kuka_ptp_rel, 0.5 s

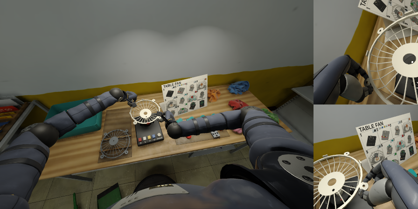R joints 53 43 -98 120 -5 -79 152, 484 -113 198, 43 47 -77, 74 -67 0, 6, tips 15 32 124, 15 62 125, 6 45 62, -10 43 56, -22 42 51. L joints 63 24 -80 78 47 -49 15, 637 54 203, 12 13 -98, -74 68 0, 7, tips 15 -31 124, 16 -61 125, 7 -45 62, -10 -43 56, -22 -42 51. Torso joints 880. Camera 124 -17 786, 62 -13 -77, -21 -98 0

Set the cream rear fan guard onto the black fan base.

R: PTP_REL {A1 -0.74, A2 0.12, A3 -0.46, A4 -0.79, A5 -1.12, A6 0.79, A7 0.71}
R: GRIP(0.0)
L: PTP_REL {A1 -0.67, A2 -0.44, A3 -0.17, A4 -0.36, A5 -1.12, A6 0.32, A7 0.86}
L: GRIP(0.0)
